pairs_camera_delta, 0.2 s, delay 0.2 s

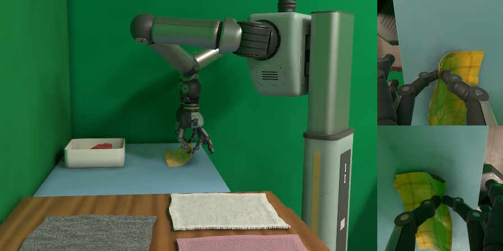R -10 63 2013, -1 99 15, 100 0 9, 0, tips 0 -7 146, 23 77 145, 0 10 147, -23 77 145. L 9 91 1824, -1 99 15, -100 1 -9, 0, tips 0 10 145, 23 -78 145, 0 -7 147, -23 -78 145. Base. Camera 425, 0 -99 -15

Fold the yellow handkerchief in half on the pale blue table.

R: position x=+28 y=+33 z=+8 rotation rx=+0.0 ry=+0.0 rz=-0.1 thumb thumb_x=+0 thumb_y=+18 thumb_z=-9 index index_x=+0 index_y=+1 index_z=+0 middle middle_x=+0 middle_y=-28 middle_z=-15 ring ring_x=+0 ring_y=+1 ring_z=+0 | L: position x=+28 y=+33 z=+8 rotation rx=+0.2 ry=+0.0 rz=-0.1 thumb thumb_x=+0 thumb_y=-18 thumb_z=-8 index index_x=+0 index_y=+0 index_z=+0 middle middle_x=+0 middle_y=+25 middle_z=-14 ring ring_x=+0 ring_y=+0 ring_z=+0 | base forward=+0 left=+0 turn_left=+0.0
